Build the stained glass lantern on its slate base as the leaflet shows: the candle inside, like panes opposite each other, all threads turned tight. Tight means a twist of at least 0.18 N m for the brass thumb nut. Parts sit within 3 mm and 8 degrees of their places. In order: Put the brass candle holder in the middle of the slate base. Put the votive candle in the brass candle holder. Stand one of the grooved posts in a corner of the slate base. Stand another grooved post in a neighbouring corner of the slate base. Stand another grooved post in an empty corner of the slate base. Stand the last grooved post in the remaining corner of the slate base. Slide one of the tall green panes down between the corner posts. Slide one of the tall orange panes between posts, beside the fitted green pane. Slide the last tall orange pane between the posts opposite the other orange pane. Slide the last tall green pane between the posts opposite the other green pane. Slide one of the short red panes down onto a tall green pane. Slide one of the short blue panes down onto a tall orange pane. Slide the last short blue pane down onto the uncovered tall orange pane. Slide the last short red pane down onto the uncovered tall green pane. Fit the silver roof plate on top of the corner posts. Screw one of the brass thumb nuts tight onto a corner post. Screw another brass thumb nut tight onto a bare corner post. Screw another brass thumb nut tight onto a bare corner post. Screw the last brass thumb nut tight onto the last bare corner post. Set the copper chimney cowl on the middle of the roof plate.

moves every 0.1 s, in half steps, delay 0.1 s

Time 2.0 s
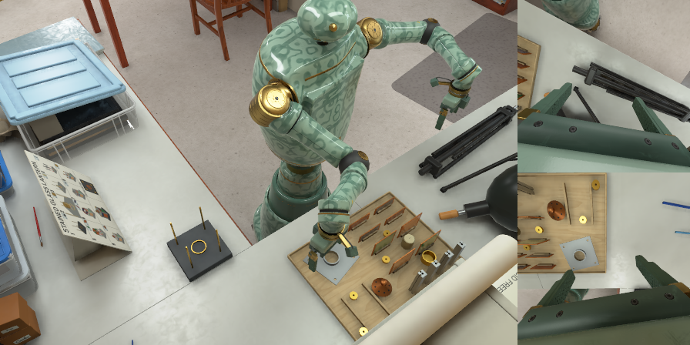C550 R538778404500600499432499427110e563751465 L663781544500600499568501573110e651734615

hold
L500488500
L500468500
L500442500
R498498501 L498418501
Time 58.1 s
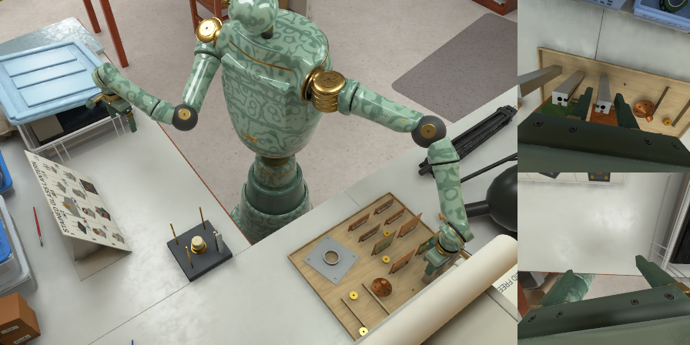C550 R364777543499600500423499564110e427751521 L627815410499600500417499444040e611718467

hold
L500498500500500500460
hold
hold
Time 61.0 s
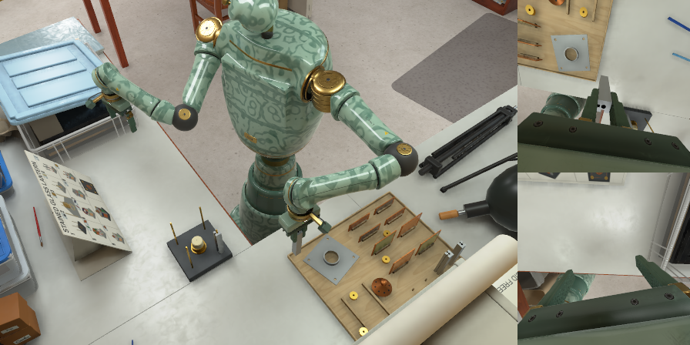C550 R364778543499600500423499564110e427751521 L511774417500600500417500444020e580720440

L367478507
L367476507
L369478508
L369478508498500501500
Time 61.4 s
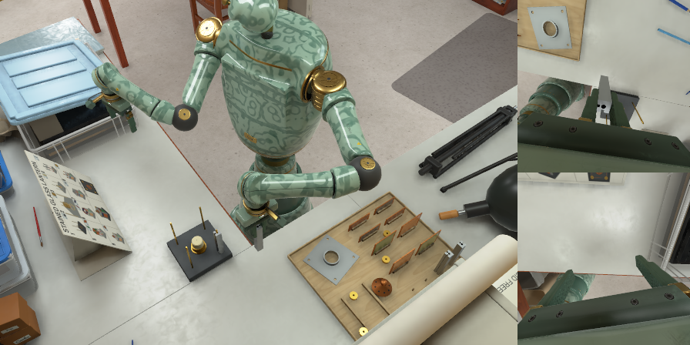C550 R364778543499600500423499564110e427751521 L482769419500600501417500444020e554721431

L370478507
L367478507
L367478507
L372480506
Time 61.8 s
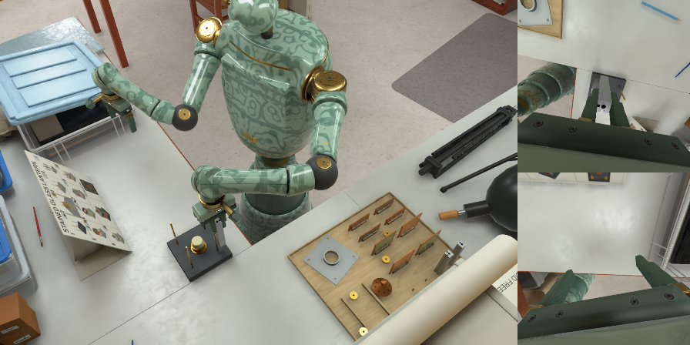C550 R364778543499600500423499564110e427751521 L454765421500600501417501444020e525717433

L384484506
L402492505
L441508501
L477522498
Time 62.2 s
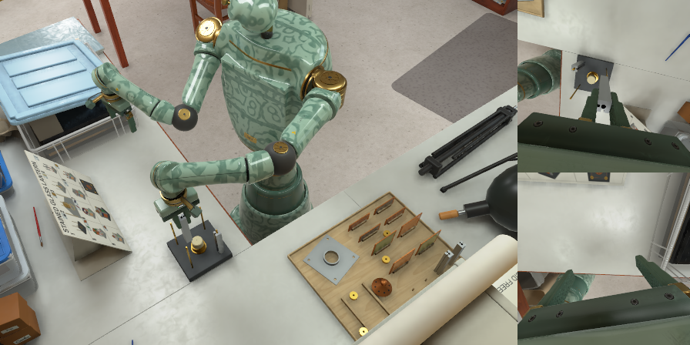C550 R364778543499600500423499564110e427751521 L433764423500600501417501444020e502715443

L498522497
L503514498
hold
L500502500
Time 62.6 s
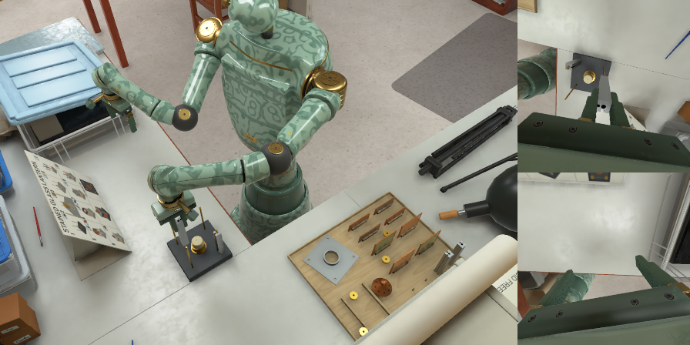C550 R364778543499600500423499564110e427751521 L433767422499600500417500444020e502717443

hold
hold
hold
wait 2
L503510501
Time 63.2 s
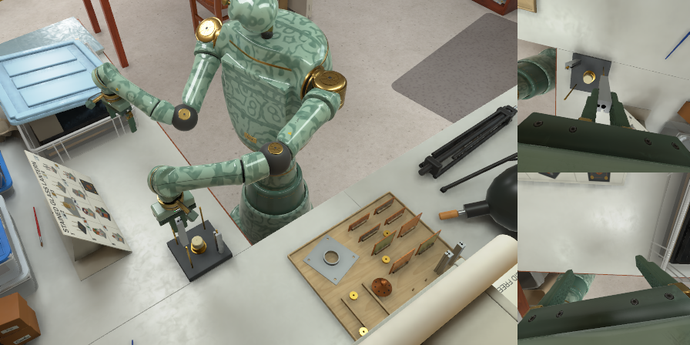C550 R364778543499600500423499564110e427751521 L432767422499600500417500444020e502717443

L503522498
L502526499
L500520500
L501516502
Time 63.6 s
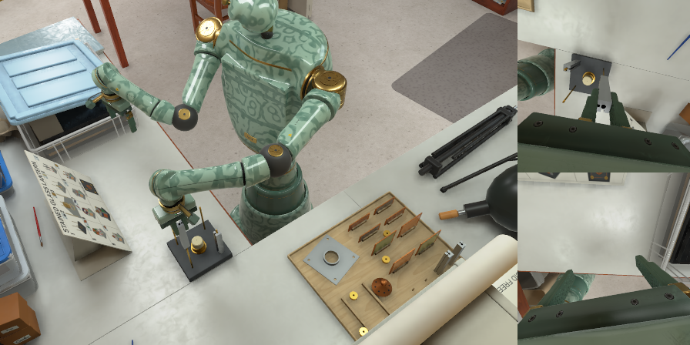C550 R364778543499600500423499564110e427751521 L433772422500600501417500444020e502720443

L501514502
L500508500
L500502500
hold
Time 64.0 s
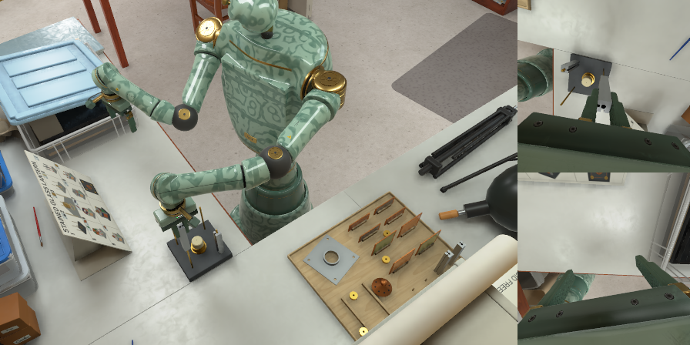C550 R364778543499600500423499564110e427751521 L433775422499600501417500444020e502721444

hold
L503518501
L501542502
L500570500
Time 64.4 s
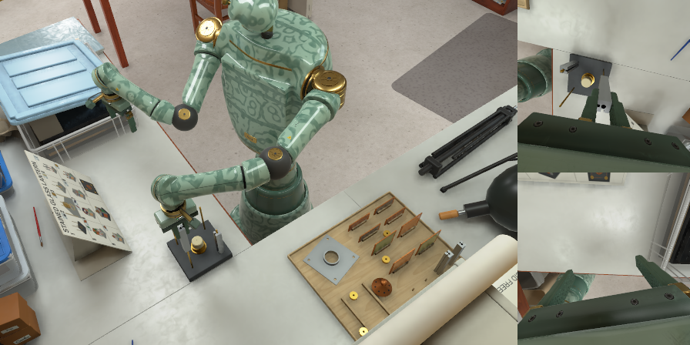C550 R364777543499600500423499564110e427751521 L433777422499600501417500444019e502723444

L500604500
L499628496
L501600497
L503574501
